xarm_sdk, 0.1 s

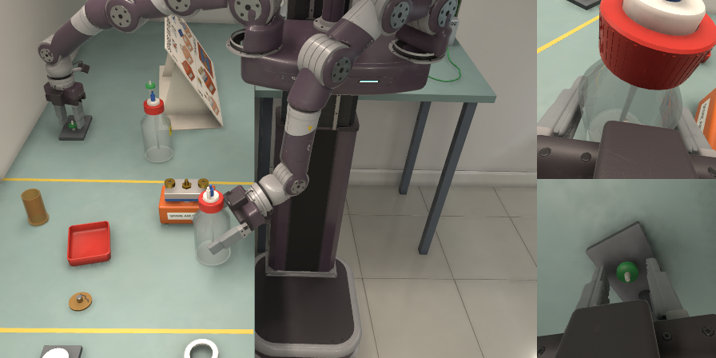R -80 -716 41, -1 1 -100, -25 -97 -1, 44. L 386 -282 71, 43 -82 -38, -88 -47 0, 84. Base. Camera 1201 -173 888, -78 2 -63, -1 100 4
right.set_servo_cartesian([-79.7, -715.9, 41.0, -179.5, 0.4, -14.3])
right.set_gripper_position(400)
left.set_servo_cartesian([385.8, -282.3, 71.3, 179.3, -67.7, -61.2])
left.set_gripper_position(757)
base.move(0.0, 0.0, 0.0)

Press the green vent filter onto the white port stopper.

right.set_servo_cartesian([-79.8, -716.2, 31.8, -179.7, 0.4, -14.3])
left.set_servo_cartesian([385.7, -282.5, 71.7, 179.4, -67.7, -61.3])
left.set_gripper_position(665)
